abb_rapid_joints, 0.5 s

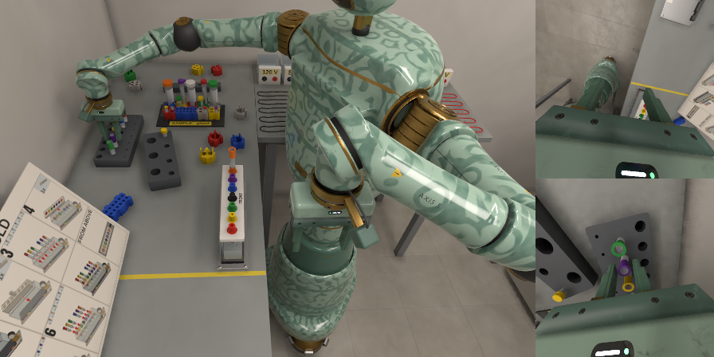R joints 87 42 -99 48 -111 91 -85, 576 -428 70, -1 1 -100, 90 -44 -1, 28. L joints 117 70 -86 117 163 -140 -11, 362 332 328, -1 0 -100, 90 -43 -1, 68. Torso joints 402. Base. Camera 619 559 805, -38 -59 -72, -87 50 5
T_ROB_R: MoveAbsJ [86.8,42.1,-98.9,48.2,-111.2,91.0,-85.1], vmax, fine, tool0;
T_ROB_R: g_MoveTo 28.1;
T_ROB_L: MoveAbsJ [116.9,69.6,-86.1,117.2,163.1,-139.5,-11.1], vmax, fine, tool0;
T_ROB_L: g_MoveTo 68.5;
Set_torso [402.2];
Set_base [0.0,0.0,0.0];

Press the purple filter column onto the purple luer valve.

T_ROB_R: MoveAbsJ [86.1,41.9,-98.7,47.9,-111.1,90.2,-84.9], vmax, fine, tool0;
Set_base [0.1,-0.1,0.0];
